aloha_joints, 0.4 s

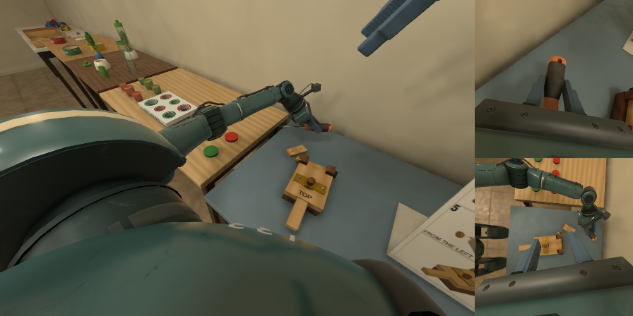R joints 124 7 -88 66 -51 81 -42, 451 101 411, 5 47 -88, 95 26 19, 50. L joints 64 27 -53 50 97 -57 124, 691 162 76, 42 -67 -62, -85 -52 -1, 32. Torso joints 400. Base. Head 42 48. Camera 88 53 466, 50 45 -74, 67 -74 0
[1.116, 0.479, -0.917, 0.874, 1.697, -1.001, 2.166, 0.30, 2.172, 0.114, -1.542, 1.150, -0.884, 1.419, -0.739, 0.46, 0.400, 0.000, 0.000, 0.000, 0.733, 0.839]

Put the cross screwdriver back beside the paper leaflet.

[1.138, 0.446, -0.936, 0.812, 1.669, -1.003, 2.171, 0.17, 2.171, 0.115, -1.542, 1.149, -0.884, 1.419, -0.740, 0.46, 0.400, 0.000, 0.000, 0.000, 0.733, 0.839]
